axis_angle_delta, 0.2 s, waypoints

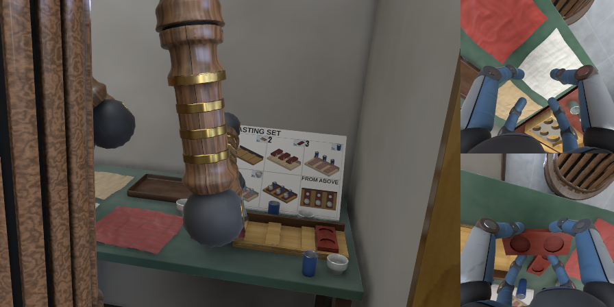R 457 -200 77, 0 0 -100, 36 93 0, 79, tips 0 -50 178, 48 -2 178, -3 48 178, -50 2 178. L 448 301 199, 0 -1 -100, -98 -18 0, 79, tips 0 50 179, 49 0 179, 0 -49 179, -49 0 179. Base. Camera -587 -576 617, 91 31 -28, 34 -94 6

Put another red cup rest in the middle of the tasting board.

right position: 1.4 -1.6 0.0; rotation: 0.02 0.01 1.00 7.0; gripper: 6.3; thumb: 0.0 1.1 -0.3; index: -1.5 1.2 -0.5; middle: 1.2 -1.5 -0.5; ring: 1.6 -1.2 -0.5
left position: 0.0 0.0 0.0; gripper: 7.9; thumb: 0.0 0.0 0.0; index: 0.0 0.0 0.0; middle: 0.0 0.0 0.0; ring: 0.0 0.0 0.0
